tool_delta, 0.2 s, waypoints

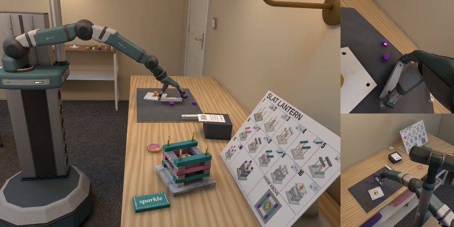R 32 508 1411, 2 100 1, 99 -2 11, 96, tips 15 -21 118, 21 111 121, 4 110 124. Base. Camera 545, 2 39 92, 100 -5 0

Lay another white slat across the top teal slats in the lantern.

R500500500t499506502i500493503m500492501 B500500500
